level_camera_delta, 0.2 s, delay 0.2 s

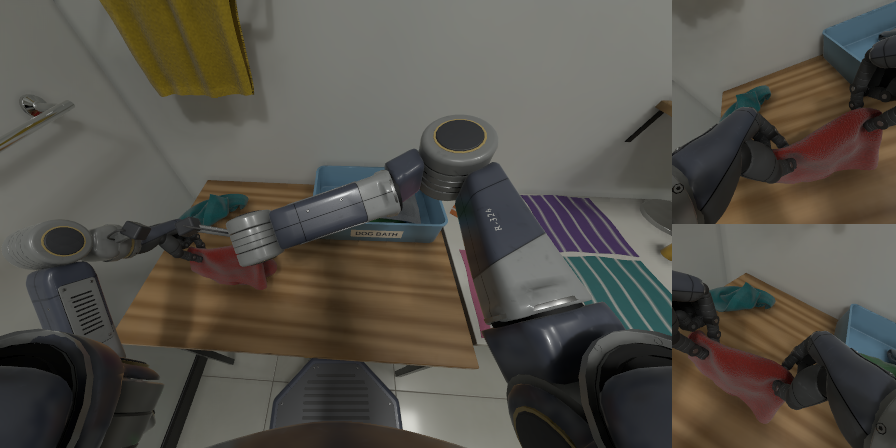R -203 464 279, -33 94 -8, -5 7 100, 0, tips 16 36 123, 17 58 124, 7 45 63, -10 43 56, -22 42 51. L -330 472 278, 35 94 -6, 0 -6 -100, 2, tips 15 -33 125, 16 -56 126, 7 -45 65, -10 -42 58, -22 -41 53. Base. Head 0 52. Camera 615, 0 79 61, 100 0 0

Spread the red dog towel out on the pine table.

R492540529497499500499t500509497i501491497m500500501r500500500l501499500 L492540529497501501498t500490497i501508497m500500501r500500500l500500500 B500500500
